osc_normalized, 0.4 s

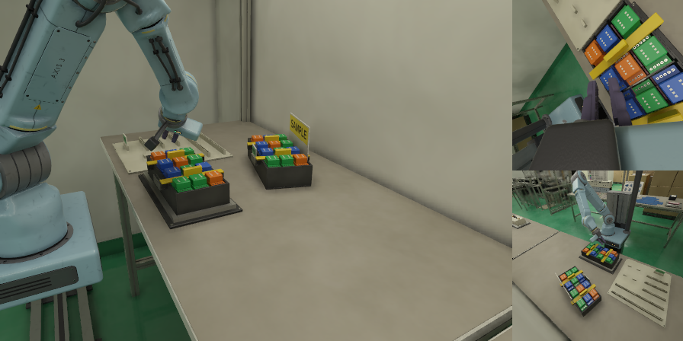R 404 144 163, 0 70 -71, 84 -39 -39, 15. Base. Camera 167 -788 441, 45 81 -38, 88 -48 1

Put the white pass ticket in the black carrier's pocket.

[-0.026, 0.299, 0.003, -0.131, 0.279, -0.322, 0.59, 0.000, 0.000, 0.000]
